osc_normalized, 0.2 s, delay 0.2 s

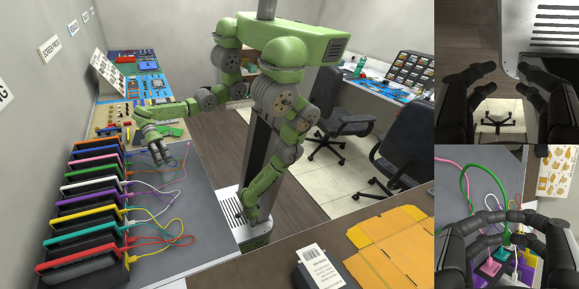R 438 76 923, -20 86 -47, -9 46 88, 0, tips 19 -7 130, 18 6 131, -18 12 129, -18 -13 130. L 18 197 463, -27 0 -96, 0 -100 0, 30, tips 18 23 147, 18 -23 147, -18 -23 147, -18 23 147. Base. Camera 457 675 1495, -29 -72 -63, -94 35 4

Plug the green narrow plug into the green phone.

[0.198, 0.011, 0.007, 0.252, 0.021, -0.135, 1.00, 0.000, 0.000, 0.000, 0.000, 0.000, 0.000, 0.000, 0.000, 0.000, 0.000, 0.000, 0.000, 0.000, 0.000, 0.000, 0.000, 0.000, 0.000, 0.52, 0.000, 0.000, 0.000, 0.000, 0.000, 0.000, 0.000, 0.000, 0.000, 0.000, 0.000, 0.000, 0.000, 0.000, 0.000]
